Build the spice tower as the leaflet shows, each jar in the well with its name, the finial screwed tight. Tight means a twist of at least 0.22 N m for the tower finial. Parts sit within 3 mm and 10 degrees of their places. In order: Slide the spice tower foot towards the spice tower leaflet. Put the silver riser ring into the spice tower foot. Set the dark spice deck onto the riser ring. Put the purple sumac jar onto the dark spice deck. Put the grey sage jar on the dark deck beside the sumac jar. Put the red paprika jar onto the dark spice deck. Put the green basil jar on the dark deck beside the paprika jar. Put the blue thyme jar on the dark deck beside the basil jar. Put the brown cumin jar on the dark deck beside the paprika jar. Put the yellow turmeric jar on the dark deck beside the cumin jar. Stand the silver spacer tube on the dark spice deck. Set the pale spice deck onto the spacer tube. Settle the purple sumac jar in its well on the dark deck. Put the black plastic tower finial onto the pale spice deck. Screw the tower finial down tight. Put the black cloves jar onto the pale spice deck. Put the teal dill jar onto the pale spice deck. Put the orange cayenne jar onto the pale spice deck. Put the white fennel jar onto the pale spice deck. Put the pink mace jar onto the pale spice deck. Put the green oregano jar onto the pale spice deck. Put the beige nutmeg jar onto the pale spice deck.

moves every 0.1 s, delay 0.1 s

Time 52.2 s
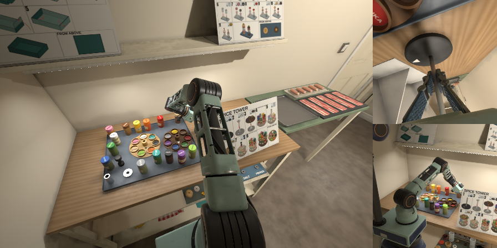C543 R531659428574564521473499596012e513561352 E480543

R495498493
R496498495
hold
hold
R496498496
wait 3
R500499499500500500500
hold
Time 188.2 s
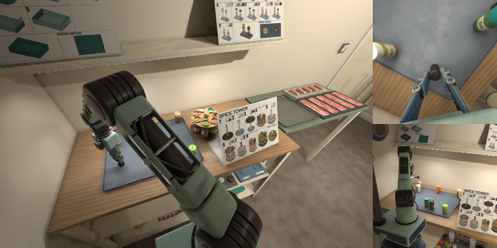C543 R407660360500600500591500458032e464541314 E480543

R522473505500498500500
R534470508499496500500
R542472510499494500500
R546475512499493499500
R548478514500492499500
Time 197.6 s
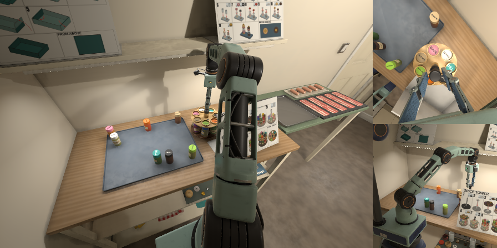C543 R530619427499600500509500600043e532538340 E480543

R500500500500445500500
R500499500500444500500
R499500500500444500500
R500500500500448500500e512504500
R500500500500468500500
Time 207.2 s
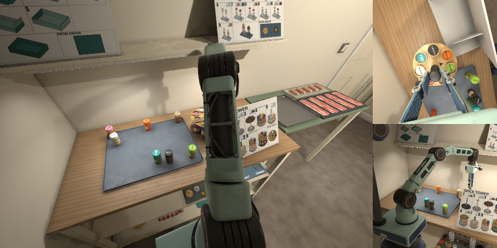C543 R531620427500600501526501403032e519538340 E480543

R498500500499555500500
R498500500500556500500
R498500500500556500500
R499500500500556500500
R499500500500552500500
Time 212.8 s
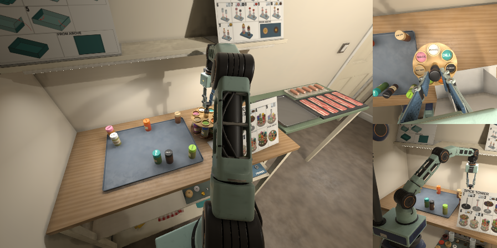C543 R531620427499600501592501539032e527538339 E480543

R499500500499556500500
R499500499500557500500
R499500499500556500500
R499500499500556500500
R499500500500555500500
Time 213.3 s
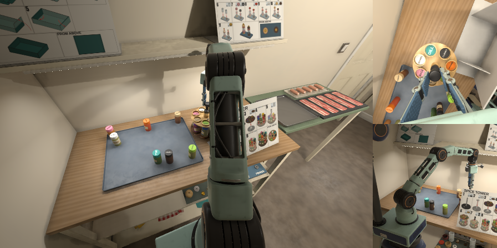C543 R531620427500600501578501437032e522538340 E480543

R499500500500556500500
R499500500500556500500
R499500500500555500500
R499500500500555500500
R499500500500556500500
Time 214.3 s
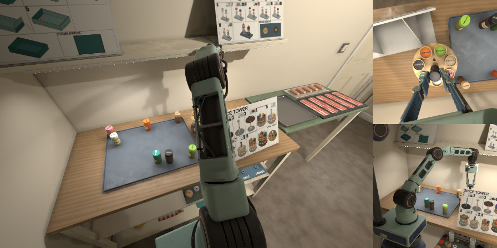C543 R531620427500600500407500464032e512541341 E480543

hold
hold
R499500500500496500515
R499500500500490500511
R500500500500471500500
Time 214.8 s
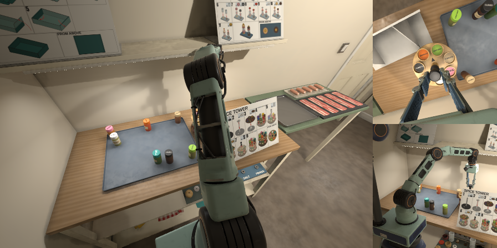C543 R530620427500600500404500473034e511541342 E480543

R501500500500453500500
R501500500500445500500
R501500500500443500500
R500500500500444500500
R500500500500444500500
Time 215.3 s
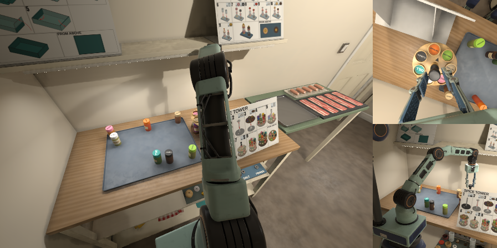C543 R530620427500600500455500411043e515539341 E480543

R500500500500443500500
R500500500500443500500
R501500500500444500500
R500500500500443500500
R500500500500443500500
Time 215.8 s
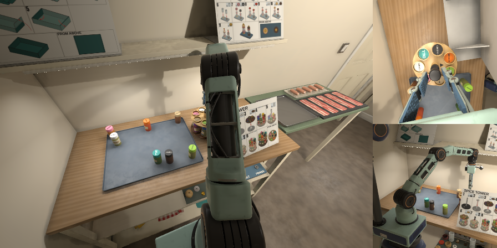C543 R531620427500600501558501418043e521538340 E480543

R500500500500444500500
R500500500500444500500
R500500500500444500500
R500500500500444500500
R500500500500444500500
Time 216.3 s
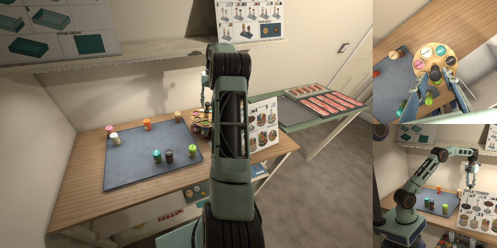C543 R531620427499600501599501512043e526538340 E480543

R500500500500443500500
R500500500500443500500
R499500500500444500500
R500501500500444500500
R500501500500443500500
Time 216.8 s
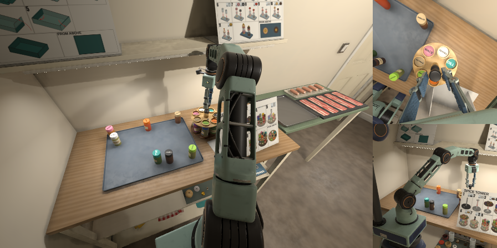C543 R531620427499600500536500593043e532538340 E480543

R500500500500443500500
R500499500500444500500
R499500500500444500500
R500501500500444500500
R500500500500447500500
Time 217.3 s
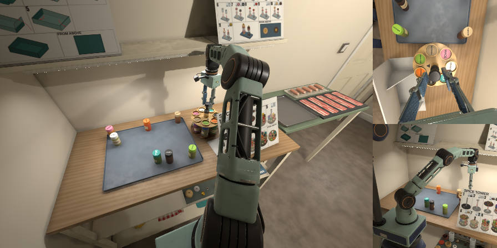C543 R531620427499600500435500576043e537540340 E480543

R500500500500467500500
hold
R500500500500499500500
hold
R500500500500501500482
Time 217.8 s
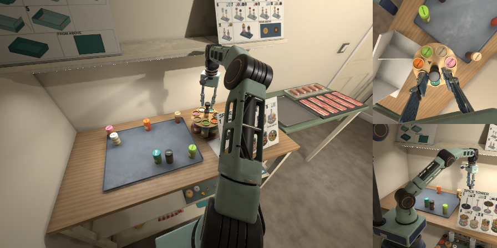C543 R530620427500600500406500534043e539541340 E480543

R500500500500503500500
R500500500500509500500
R500500500500526500500
R499500500500544500500
R499500500500552500500
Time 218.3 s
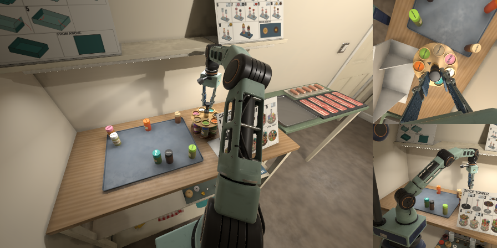C543 R531620427500600500420500560032e538541340 E480543

R499500500500553500492
R499500500500554500500
R499500500500554500500
R499500500500553500500
R499500500500553500500
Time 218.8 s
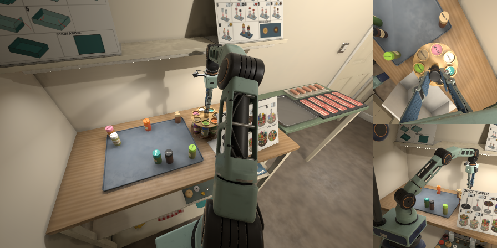C543 R531620427499600500509500600032e533539340 E480543

R499500500500554500500
R499500500500553500500
R499500500500553500500
R499500500500553500500
R499500500499553500500
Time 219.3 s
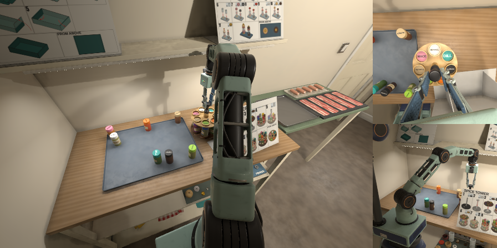C543 R531620427499600501590501544032e528538340 E480543

R499500500499553500500
R499500499500554500500
R499499499500553500500
R499499499500553500500
R499499500500553500500
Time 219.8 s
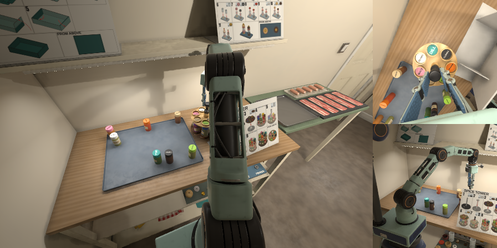C543 R531620427499600501585501447032e523538340 E480543

R499499500500553500500
R499499500500554500500
R499499500500554500500
R499499500500553500500
R499499500500553500500
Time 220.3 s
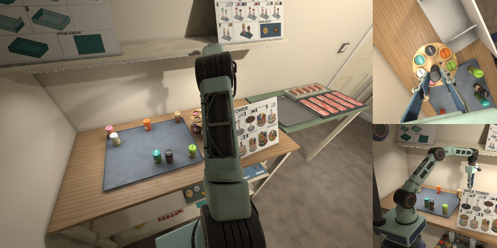C543 R531620427500600501499501400032e517539340 E480543

R499499500499552500500
R499499500499543500500
R499499500500533500500
R499499500500528500500
R499499500500527500500
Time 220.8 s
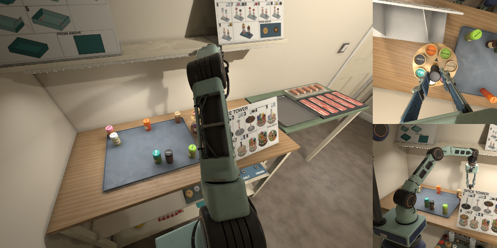C543 R531621427500600500427500431032e513540341 E480543

R499499500500528500500
R499499500500526500500
R500499499500516500500
R500499499
hold
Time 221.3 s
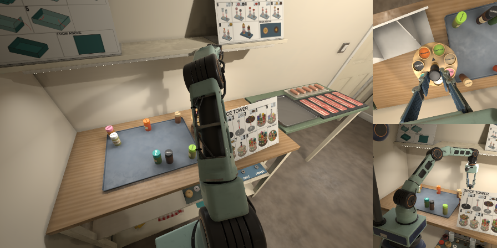C543 R531621427500600500406500465032e511541342 E480543

hold
R500499498500504500500
R500499498500508500500
R500499498499512500500
R499499499499514500500
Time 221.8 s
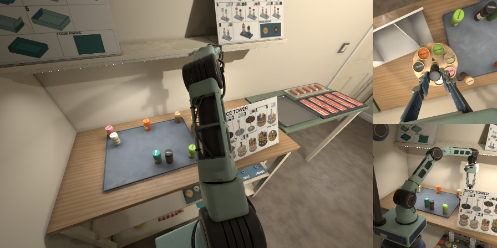C543 R531621427500600501404500472032e511541341 E480543

R499499499500510500500
R500499498500504500500
hold
hold
R500499498499502500490
R500499498499503500500
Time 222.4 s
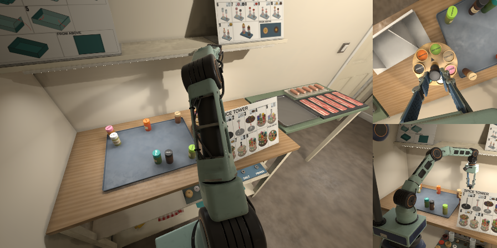C543 R531621427500600501401500483032e510542342 E480543

R499499498499506500500
R499499498500509500500
R499499498500511500500
R499499498500510501500
R499499499499507501500
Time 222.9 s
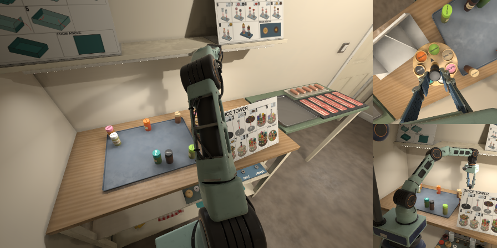C543 R531621427500600500400500495032e509542342 E480543

hold
hold
R499499499500501500522
hold
hold
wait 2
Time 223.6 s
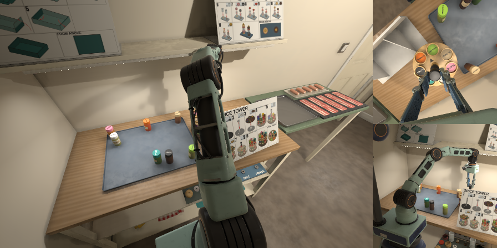C543 R531621427500600500400500500032e510543342 E480543

hold
hold
hold
R501499499
R501490499
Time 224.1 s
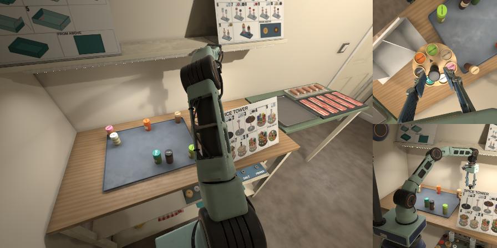C543 R530620427500600500400500501054e510543342 E480543

R499480499
R493478493500498500500
R486482484500496500500
R476491473500492500500
R468499464500487500500e483466466
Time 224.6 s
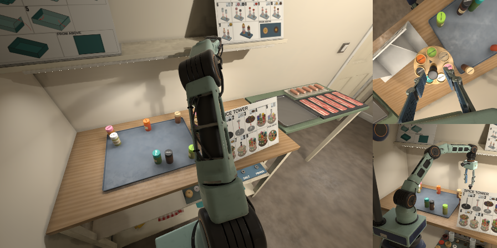C543 R527612423500600500400500498054e508537338 E480543

R464506460500484500500
R464510459499482500500
R464513460499481500500
R465514462499481500500
R465515461499480500500
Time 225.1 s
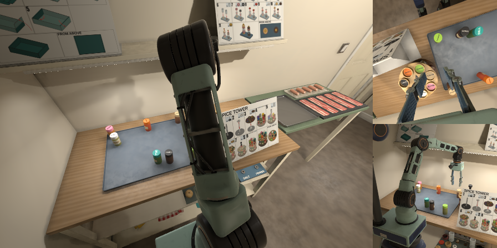C543 R509615403500600500405500468054e500521319 E480543

R466516461499480500500
R466518462499480500500
R466520462499480500500
R467523463500482500500
R469526464500483500500
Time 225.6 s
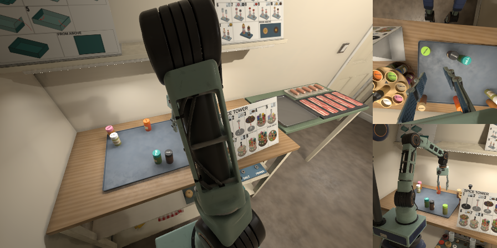C543 R490625381500600500424500435054e497513305 E480543

R471529468499485500500
R476532474499488500500
R485532483499493501500
R493527491500497501500
R498519497
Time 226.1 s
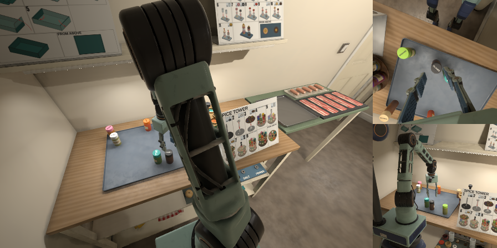C543 R476642366501600500442500418054e493514302 E480543

R499511499
R500506500
hold
hold
hold
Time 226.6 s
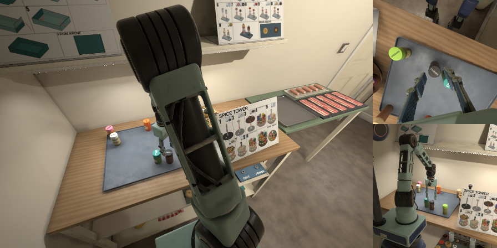C543 R475648365500600500443500418054e491516305 E480543

hold
R500508501
R500516502
R500519501
R500517500
R500513500
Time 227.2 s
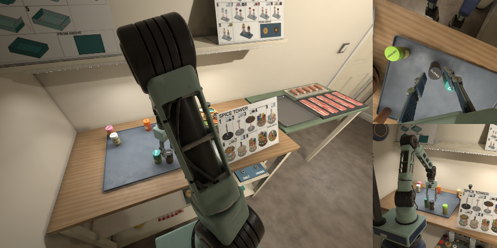C543 R475653365500600500443500418054e489518308 E480543

R500508501
R500503500
hold
R500500500
hold
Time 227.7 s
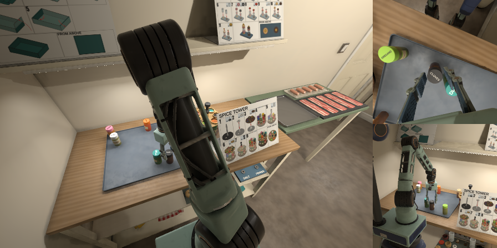C543 R475657365500600500443500418054e487520310 E480543

R500500500500500500479
hold
hold
hold
R501499500
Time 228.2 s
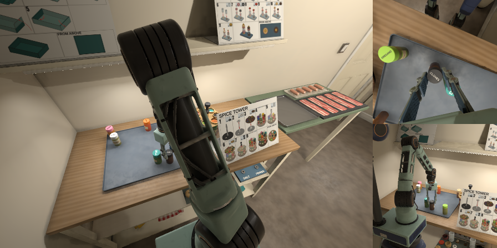C543 R475657365500600500443500418042e487520310 E480543

R504490503
R508479507
R515469513500499500500
R522462520500497500500
R527460525499495500500
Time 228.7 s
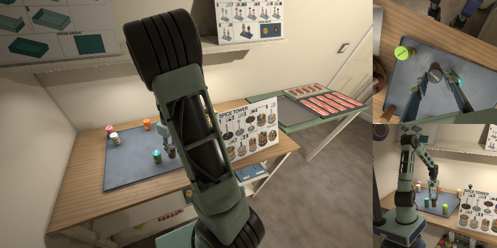C543 R480647370500600500444500417042e491517308 E480543

R530462527499494500500
R531464527500493500500
R532465527500492500500
R532465528500492499500
R532466529500491499500
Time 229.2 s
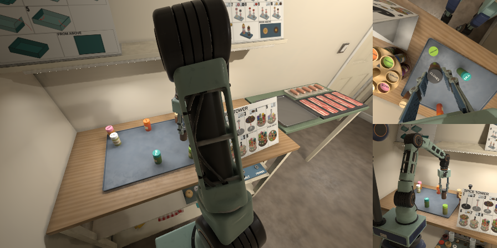C543 R497626384500600499456499410042e501514308 E480543

R532467529500491500500
R533468529501491500500
R533468529501491500500
R534468530500491500500
R534471531500491500500
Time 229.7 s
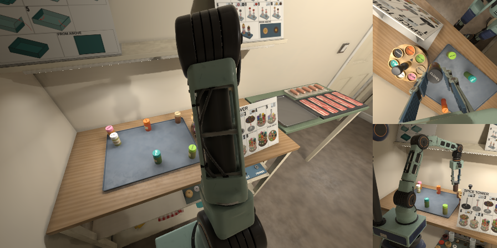C543 R515607400500600500472500404042e508516315 E480543

R535473532500491500500
R536477532501492500500
R537482532501492500500
R535492531501492499500
R532502530501493499500
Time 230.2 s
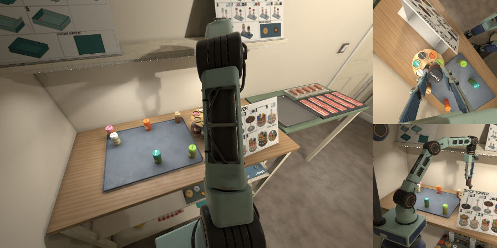C543 R535595418500600499488499401042e517527330 E480543

R526514524500495500500
R520525518500496500500
R513535512501495500500
R508540507501495500500
R504538503
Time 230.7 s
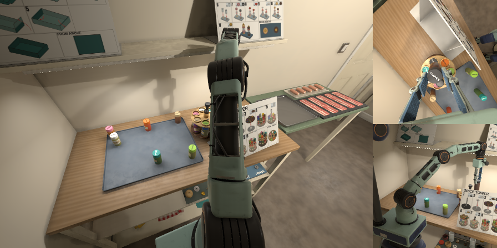C543 R547607428500600499499499400042e526542343 E480543

R502531501
R500520500
R500511500
R500505500
hold
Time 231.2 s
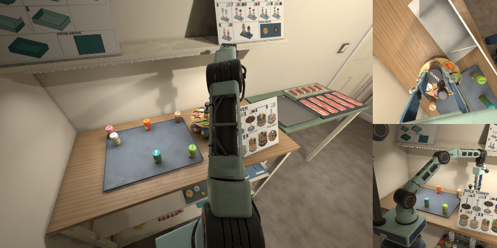C543 R547620429500600500500500400042e526544344 E480543

R500500500
hold
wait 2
R500499500500499500500
hold
hold
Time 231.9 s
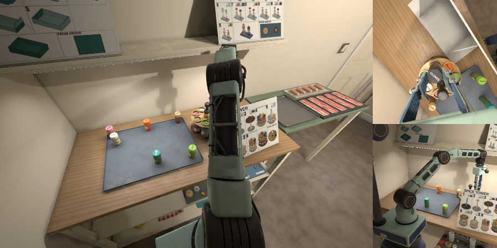C543 R547620429500600500501500400042e526544344 E480543

hold
R500503500
R500506500501500499500
R500507500
R500506499
R500507500
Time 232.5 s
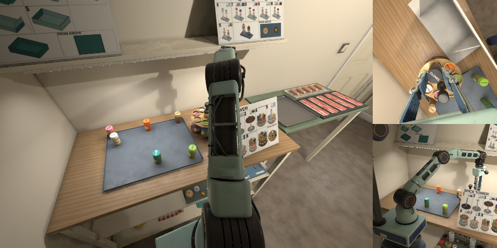C543 R548623429501600500501500400042e525544344 E480543

R500507500
R500505500
hold
hold
R500501500500500500514
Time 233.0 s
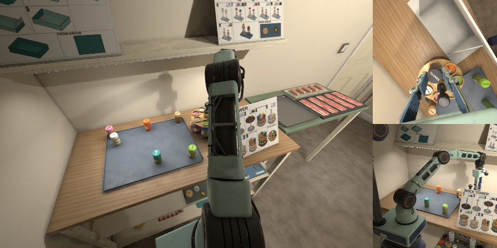C543 R548625429501600500501500400042e525544344 E480543

R500501500500500500512
hold
hold
R500494500
R500485500
